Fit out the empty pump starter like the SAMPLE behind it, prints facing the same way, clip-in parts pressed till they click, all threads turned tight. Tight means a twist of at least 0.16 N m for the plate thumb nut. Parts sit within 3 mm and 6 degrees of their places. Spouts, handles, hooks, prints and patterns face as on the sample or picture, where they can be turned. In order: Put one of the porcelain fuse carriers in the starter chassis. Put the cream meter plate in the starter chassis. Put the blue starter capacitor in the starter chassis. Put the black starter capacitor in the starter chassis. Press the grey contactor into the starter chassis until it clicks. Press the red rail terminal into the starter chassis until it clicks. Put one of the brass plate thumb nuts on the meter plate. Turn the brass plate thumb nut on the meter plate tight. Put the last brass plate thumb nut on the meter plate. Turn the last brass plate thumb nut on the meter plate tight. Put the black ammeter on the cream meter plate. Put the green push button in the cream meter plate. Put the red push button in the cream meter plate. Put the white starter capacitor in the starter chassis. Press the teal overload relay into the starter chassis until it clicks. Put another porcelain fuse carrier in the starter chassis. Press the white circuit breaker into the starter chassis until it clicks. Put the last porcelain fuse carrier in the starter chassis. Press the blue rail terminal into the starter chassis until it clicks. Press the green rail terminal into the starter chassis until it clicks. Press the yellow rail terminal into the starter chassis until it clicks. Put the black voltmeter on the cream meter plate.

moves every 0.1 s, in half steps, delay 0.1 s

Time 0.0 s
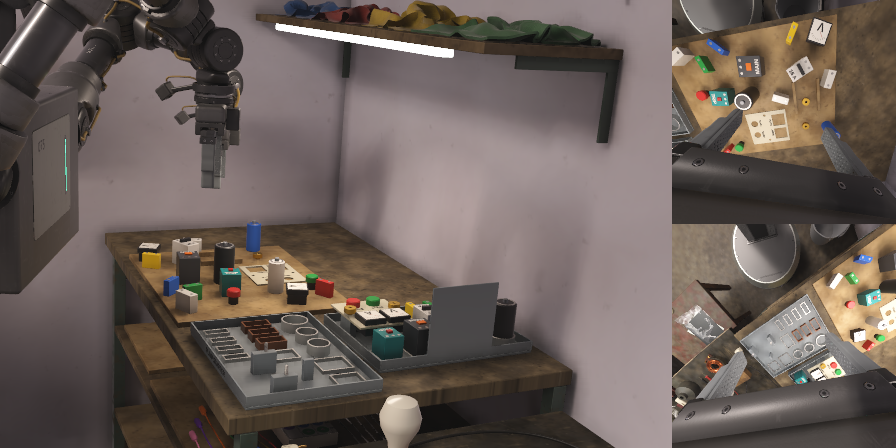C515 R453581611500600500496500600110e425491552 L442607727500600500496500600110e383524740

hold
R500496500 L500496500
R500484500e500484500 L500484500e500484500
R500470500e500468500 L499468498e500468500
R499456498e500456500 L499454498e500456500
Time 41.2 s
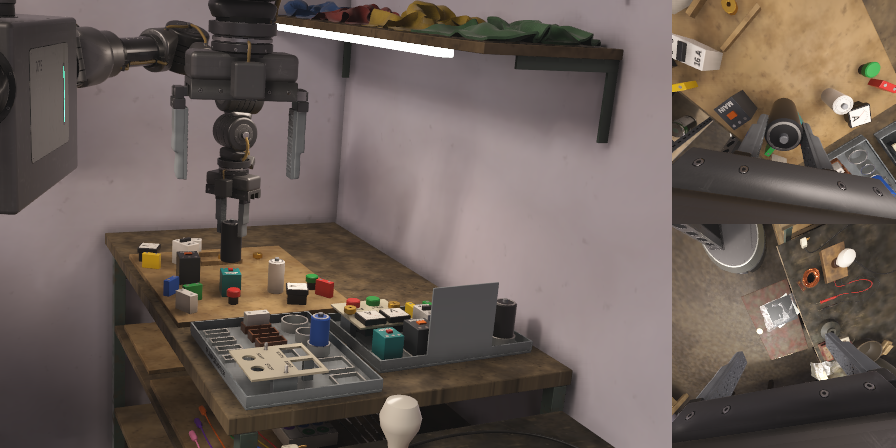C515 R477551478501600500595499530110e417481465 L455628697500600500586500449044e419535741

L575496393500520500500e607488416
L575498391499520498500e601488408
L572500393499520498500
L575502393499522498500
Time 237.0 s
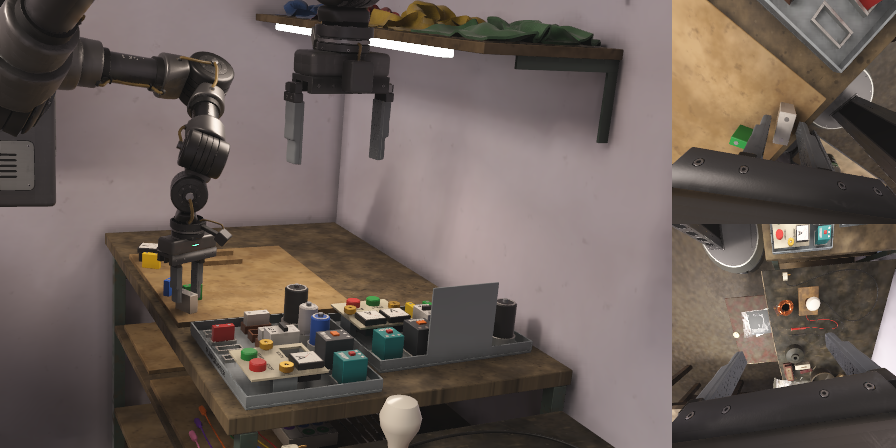C515 R504552514501600500584499554110e449480485 L436652658500600500433500425036e435550709

hold
hold
hold
hold
hold
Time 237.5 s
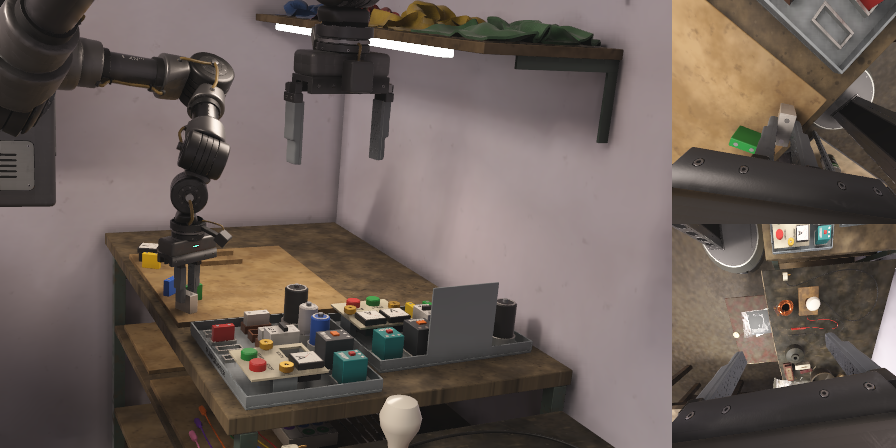C515 R504552514501600500584499554110e449480485 L436653658500600500434500425019e436550709

L500494500
L502484499500498500500
L510464493500492500500
L524450485500480500500
L547450467500462500500
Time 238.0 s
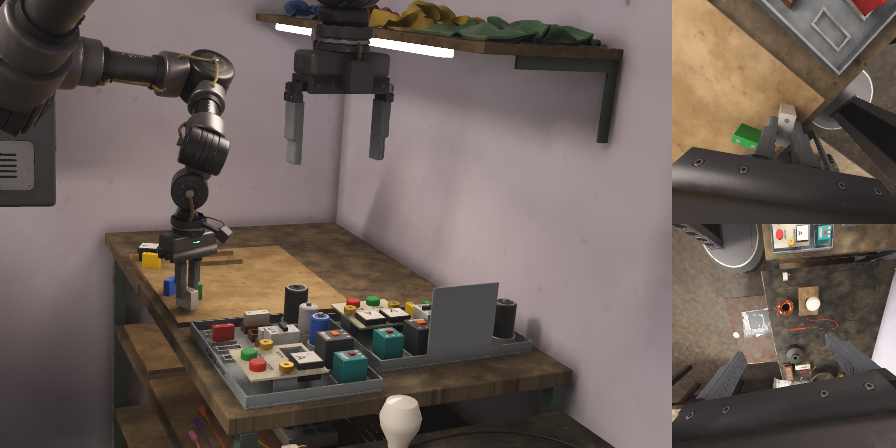C515 R504552514501600500584500554110e449480485 L437650657500600500435500424019e436548708

L571466451500444500500
L589482438500430500500e533486435
L601494431499420498500
L605498430499416498500
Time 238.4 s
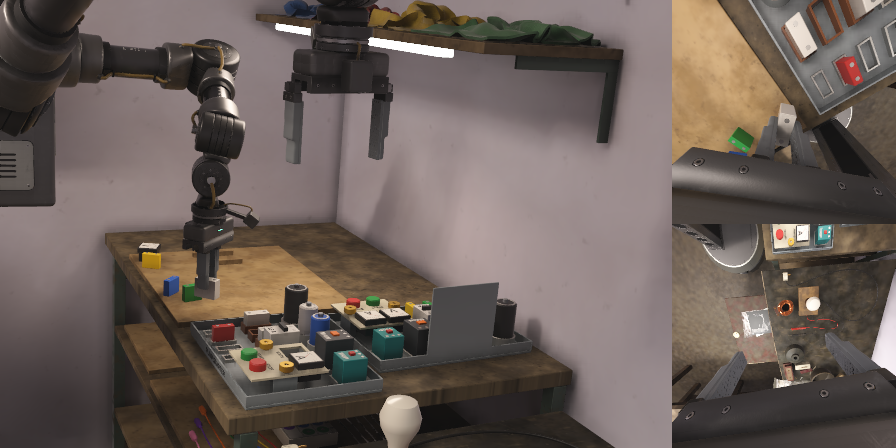C515 R504551514501600500584499554110e449480485 L450642648499600500466500406019e441543700

L599500432500418500500
L585504440502428499500
L570512450500442497500
L547522467500460497500
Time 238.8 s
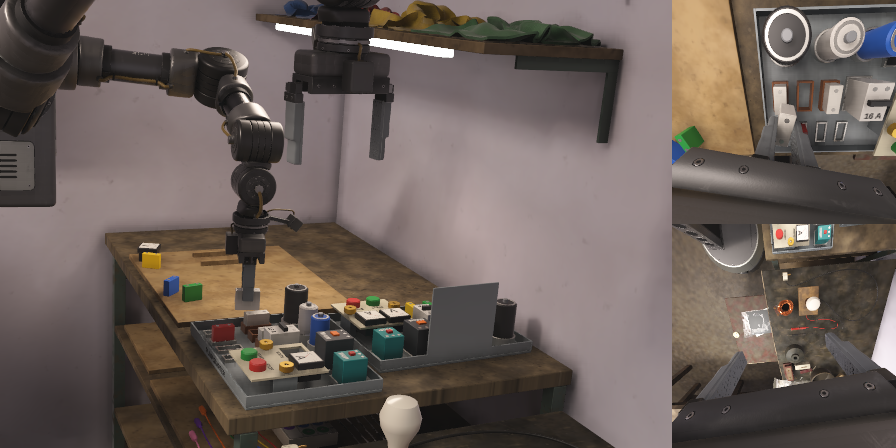C515 R504552514501600500584499554110e449480485 L470642635499600500522500402019e447546683

L526530485499478498500
L510528497
L501518502
L498508501
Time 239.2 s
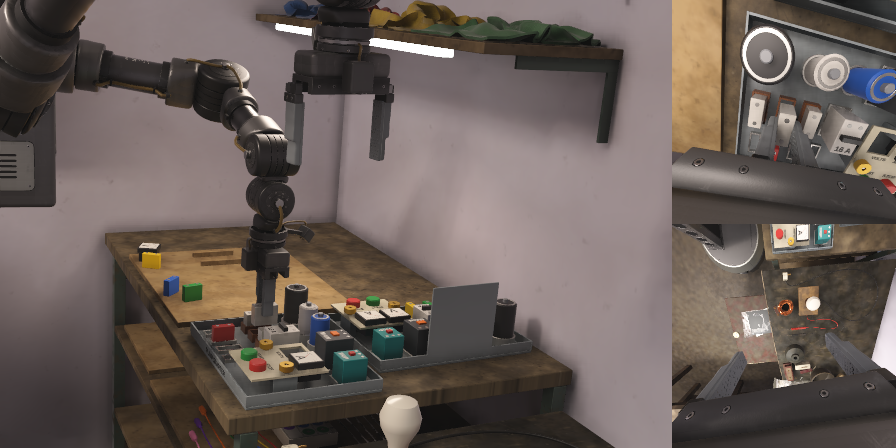C515 R504552513501600500584499554110e449480485 L477647630500600500541500409019e448551676

hold
hold
hold
hold
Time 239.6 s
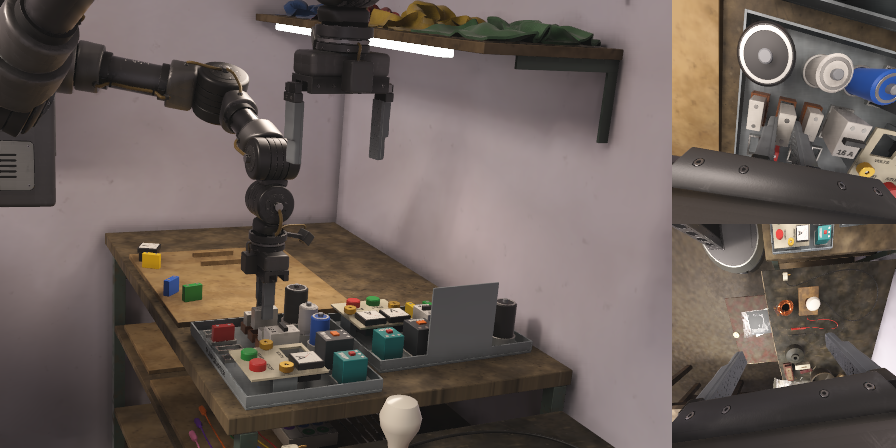C515 R504551514501600500584499554110e449480485 L477648630500600500540500409019e448552676

L500504500501500502500
L500508500
L499508498
L500508500
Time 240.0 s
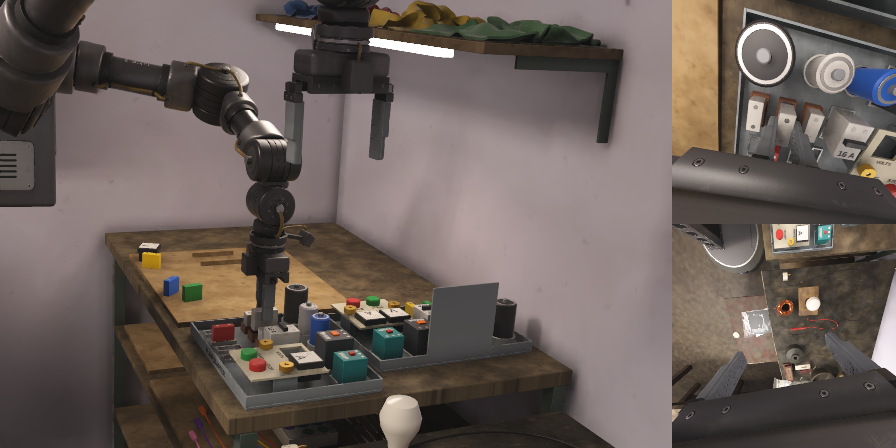C515 R504551514501600500584500554110e449481485 L477649630499600500540500408019e448552675

L500508500
L498510501
L498512501
L498514501
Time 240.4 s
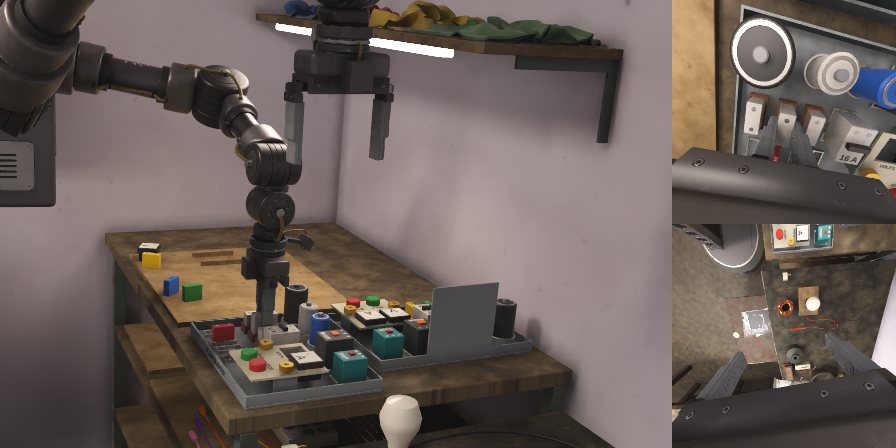C515 R504552514501600500584499554110e449480485 L477651630499600500540501409019e448553675

L498520501
L498524501
L498526501
L498530501
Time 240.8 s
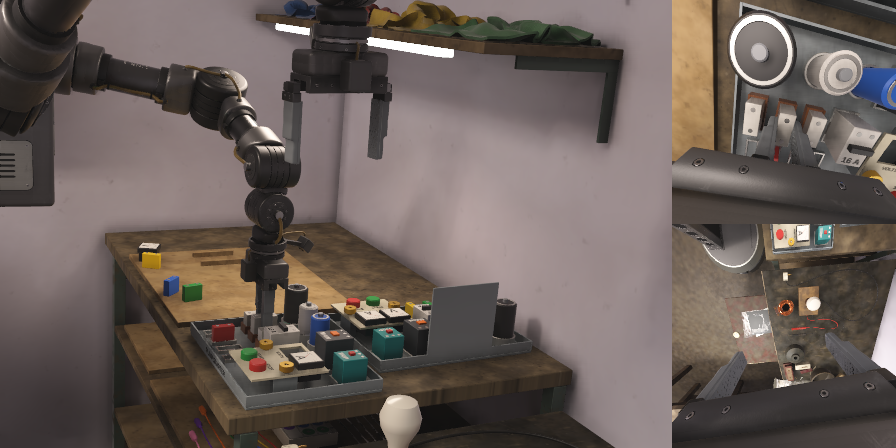C515 R503551513501600500584499554110e449480484 L477652630500600500540500409019e448554674

L500536503
L500542503
L498542504
L498542504
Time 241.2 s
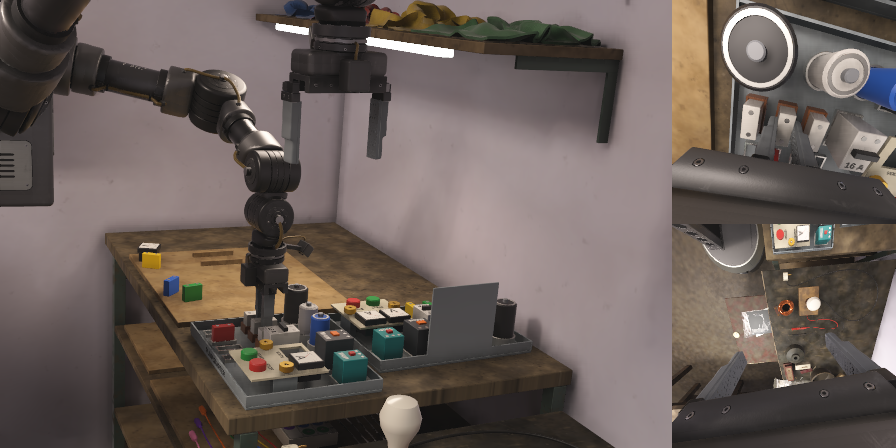C515 R503551513501600500584499554110e449481484 L477654630500600500540500408019e447556674

hold
hold
hold
L497526502
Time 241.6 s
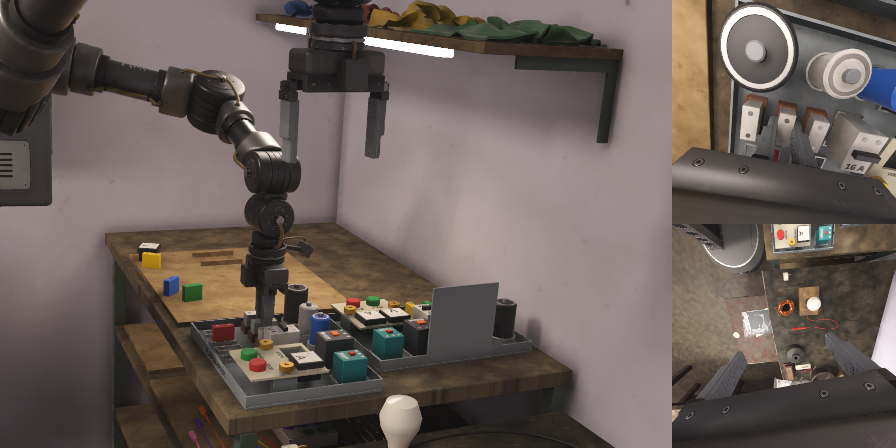C515 R503551513501600500584499554110e449481484 L477654630500600500540500408019e447556674

L498510501
L498504501
L498502501500500503510
L498500501500500503508
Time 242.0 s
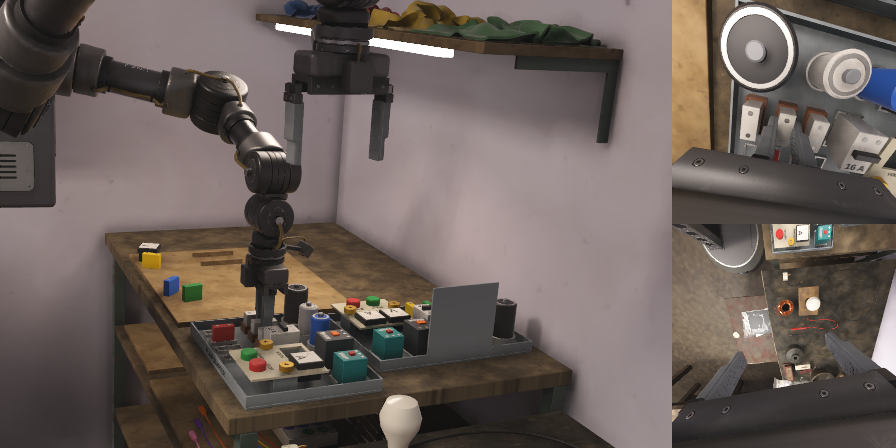C515 R504552514500600500584500554110e449481485 L477654630500600500540500409019e447556674

hold
hold
L500500500
L500498500
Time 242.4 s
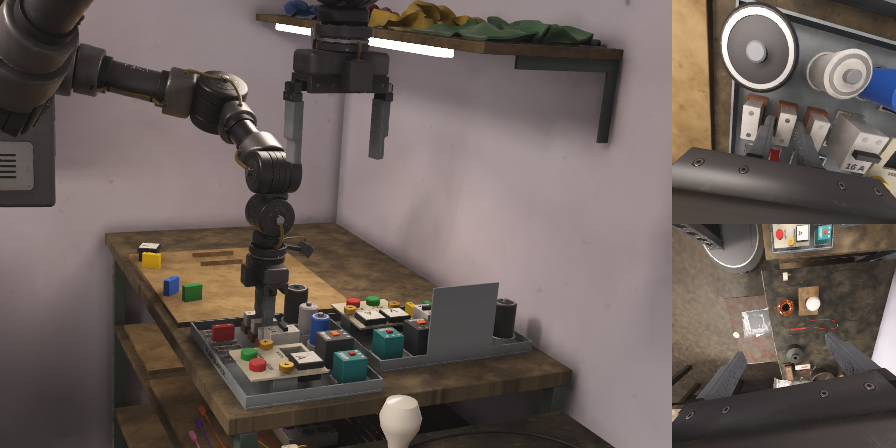C515 R504551513501600500584499554110e449480485 L477654630499600500540500408027e447556674

L500496500
L500490500
L498482501
L495466504500498500500
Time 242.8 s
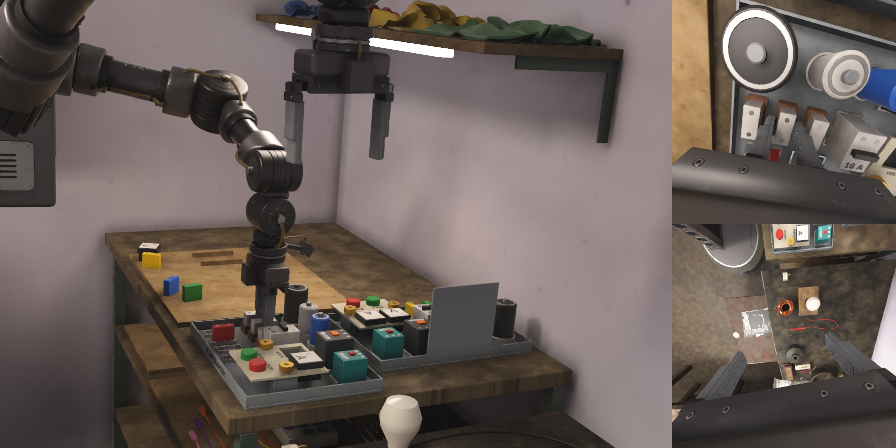C515 R504551514501600500584499554110e449480485 L477653630499600500540500408027e447555674

L492454509500496500500
L475460524500490500500e496468541
L454476542500480500500
L432490566500470500500
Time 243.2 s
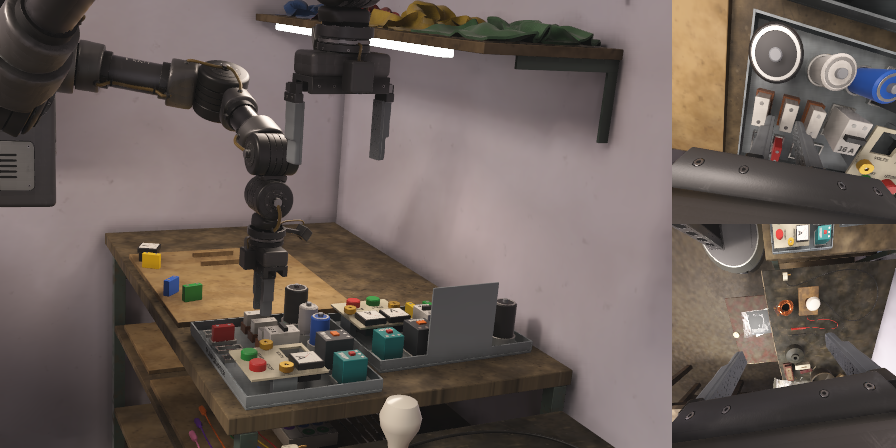C515 R504552513501600500584500554110e449480485 L475646632499600500543500410027e447550679

L416498581500464500503
L406502591500460500500
L404500592500460500500e454486602
L403500591500458500500e451478595
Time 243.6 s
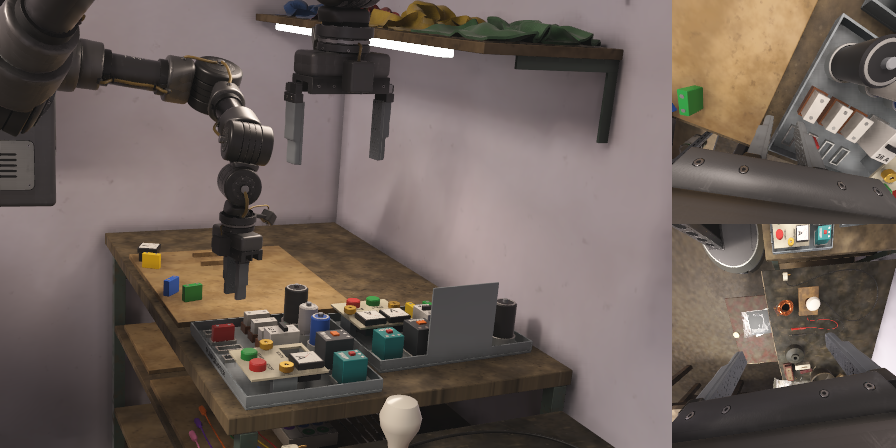C515 R504552514500600500584500554110e449480484 L459644647500600500564500423030e441551699

L403500591501458502500e443488593
L404500588501460502500e433502593
L406500588501462502500e426502591
L418502577500466500500e429498579
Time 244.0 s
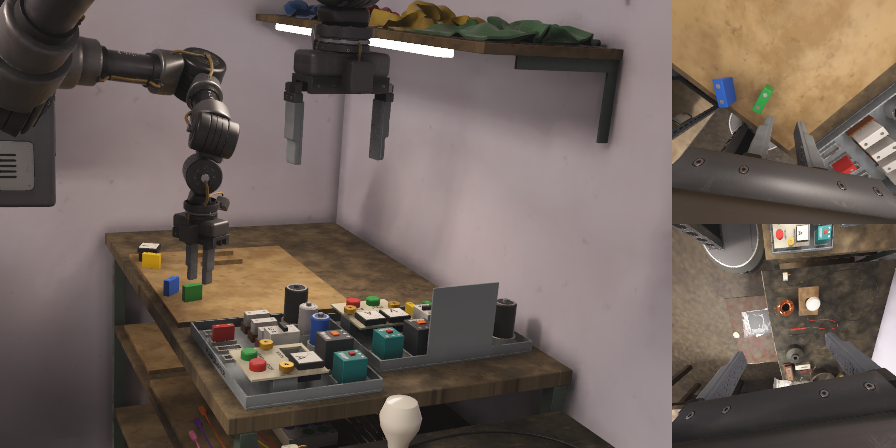C515 R504552513501600500584499554110e449480485 L442644663500600500581500442030e429548719

L433502563500472500500e435500564
L459500539500482500500
L478500521501490502500
hold
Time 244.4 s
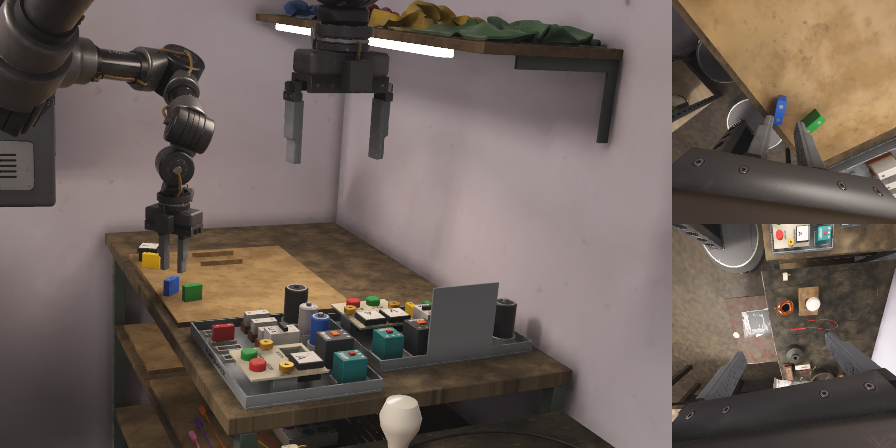C515 R504551514501600500584499554110e449481485 L426644678501600500592499461030e416549732

L498500501
L500500500
hold
hold
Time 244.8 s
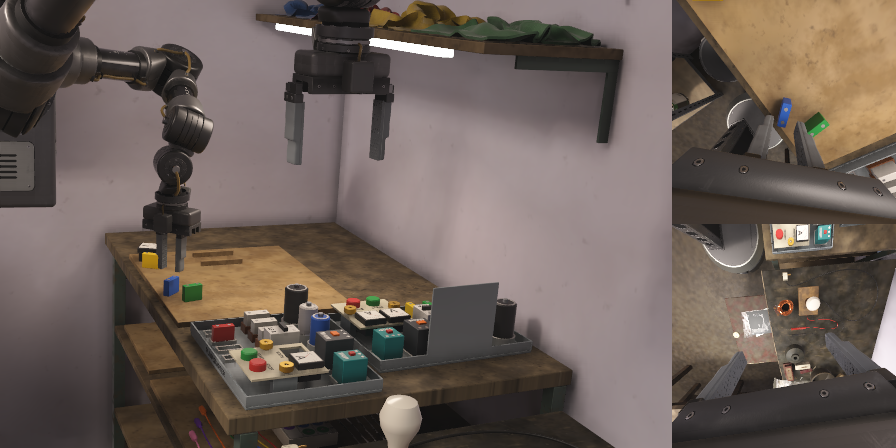C515 R504552513501600500584499554110e449481485 L425644679500600500593500464030e415548733

L500506503500502500500
L502512506500504500500
L502526506
L501536502
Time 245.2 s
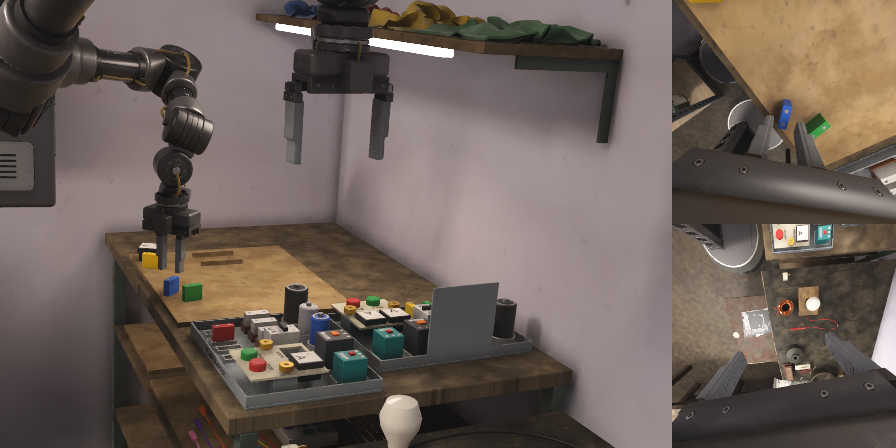C515 R504551514501600500584499554110e449481485 L425645680500600500593500463030e414549733

L498538501
L500532500
L500520500
L499510498500500500470
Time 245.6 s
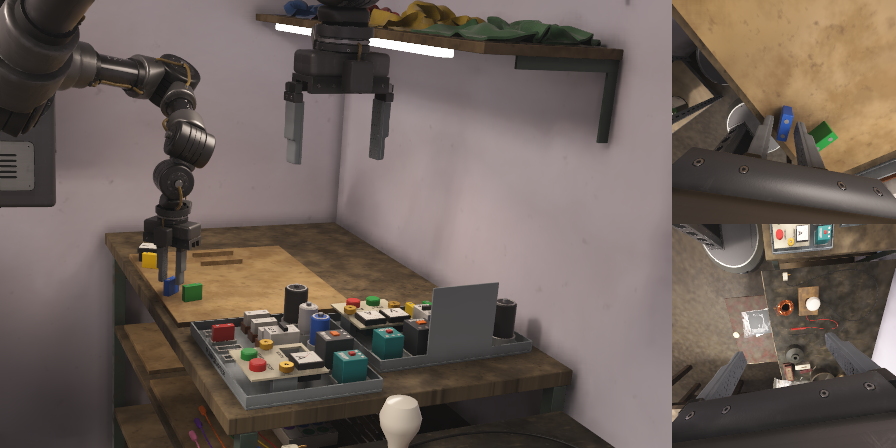C515 R504551514501600500584499554110e449481485 L425653681500600500593500462030e413555733

L500502500
hold
hold
L500500500
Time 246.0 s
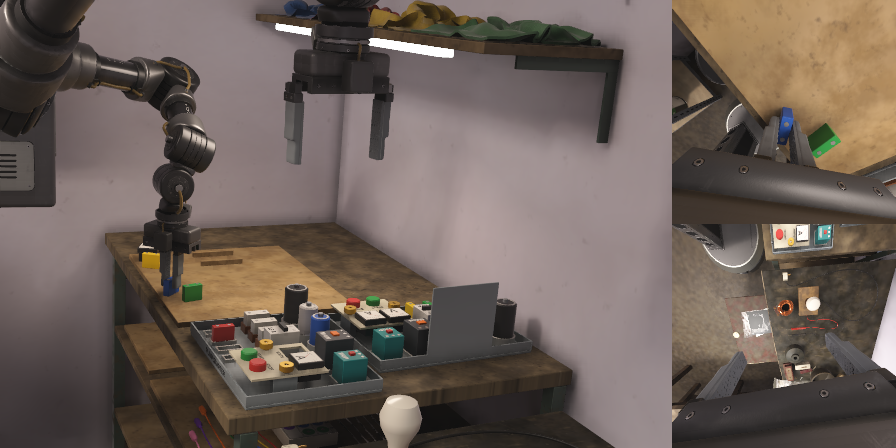C515 R504552514501600500584499554110e449481485 L425654680500600500593500462016e413556733

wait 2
L500494500
L500482500
L504464495500502500500
L509450486500506500500
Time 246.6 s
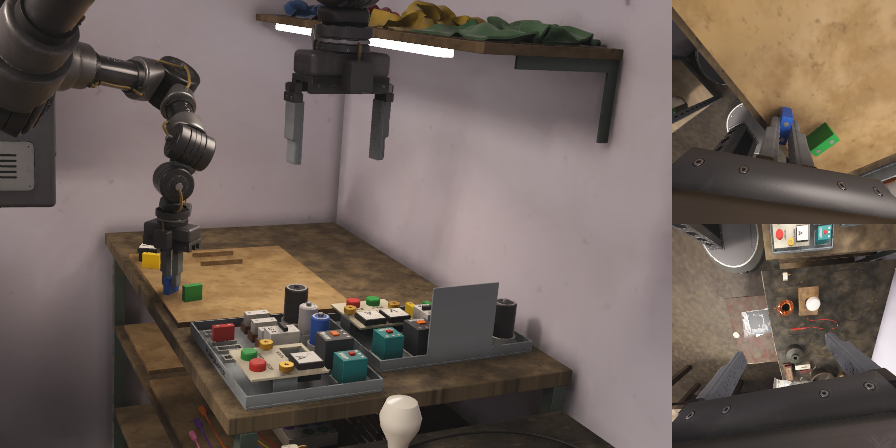C515 R504552514501600500584499554110e449481485 L425653680500600500593500462013e413555733

L521452464500516500500
L534464442500526500500
L550480417500538500500e579482422
L561494401500544500500e585492403
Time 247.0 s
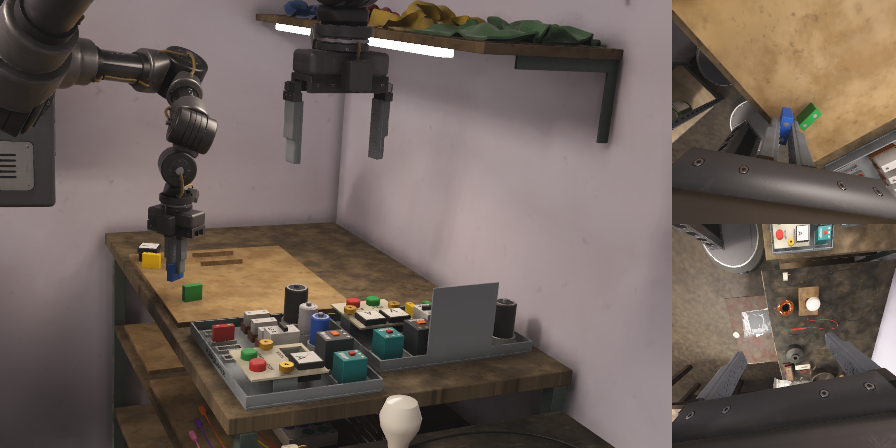C515 R504551514501600500584499554110e449481485 L429643674500600500588500453013e420549728

L569498393500548500500e582496393
L568502391500548500500e571502391
L565508393499546498500e559504393
L562520396499546498500
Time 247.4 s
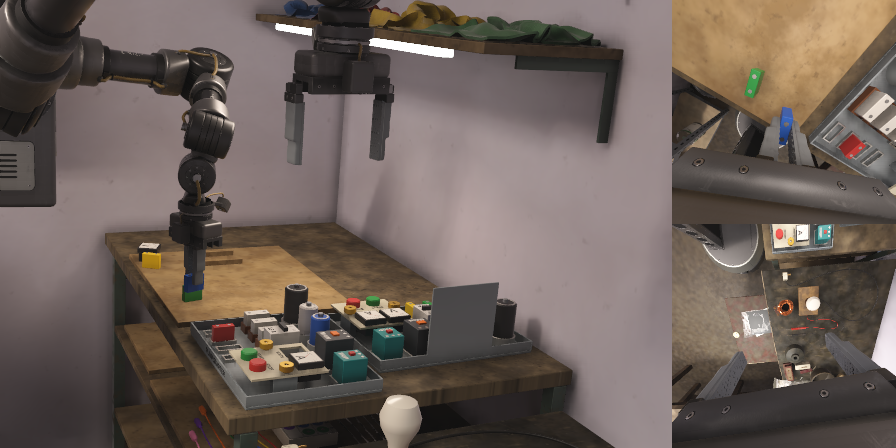C515 R504552513501600500584500554110e449480485 L442643653500600501569501427013e437548707

L554534412499540498500
L543542430500532500500
L527536457500520500500
L514522479499510498500
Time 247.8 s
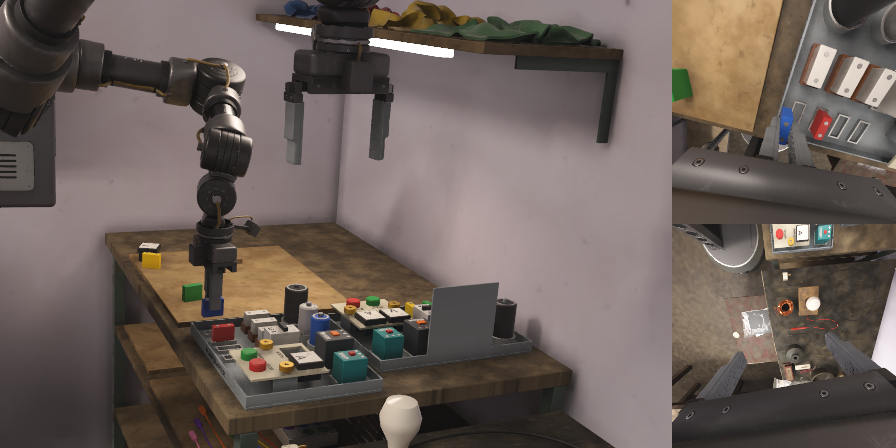C515 R504552513501600500584499554110e449481485 L452648636500600500547500412013e445552687

L504508495499504498500
L500502500
hold
L500500500
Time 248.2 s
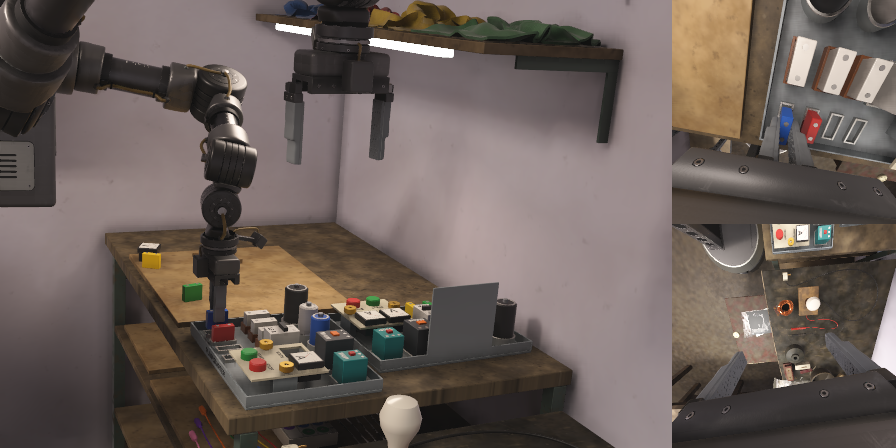C515 R504552514501600500584499554110e449481485 L455652632500600500541500409013e446554684

hold
hold
L498504501
L498506501
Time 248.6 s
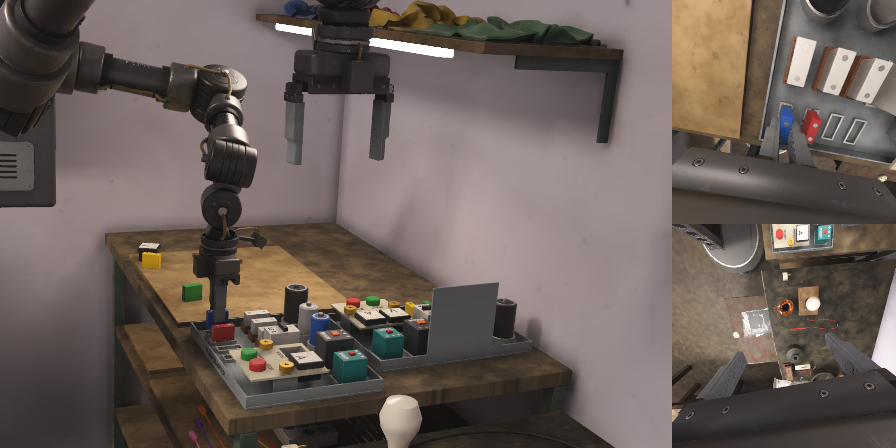C515 R504552513501600500584499554110e449481485 L455652632500600500541500409013e446554684

L500508500
L502508499
L500510500
L500510500
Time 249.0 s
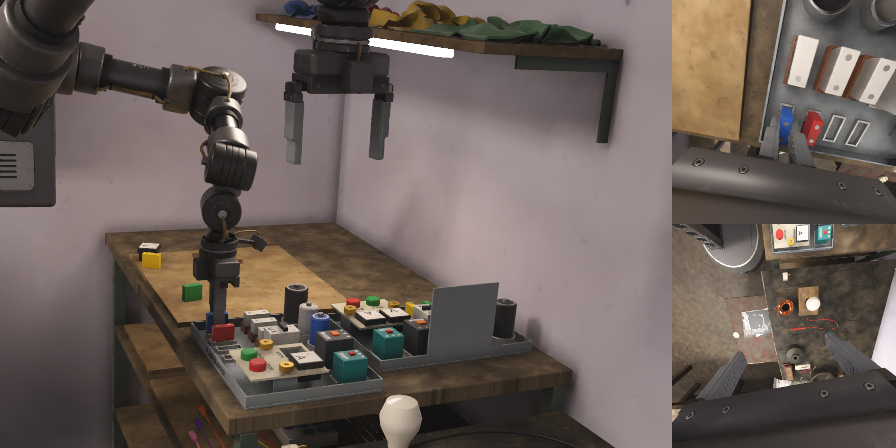C515 R504552514501600500584499554110e449481485 L455653632500600500541500409013e445555684

L500512500
L498516501
L498520501
L500526503
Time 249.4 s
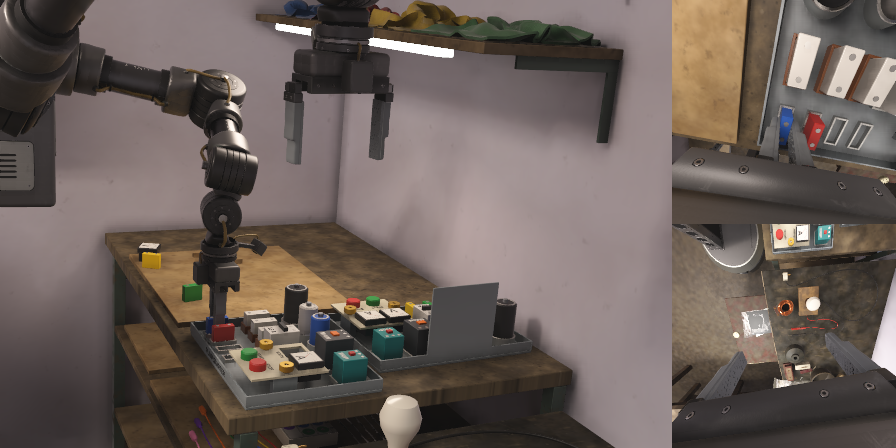C515 R504551514501600500584499554110e449480485 L455655632500600500541500409013e445557684

L500532503
L500534503
hold
L500536503
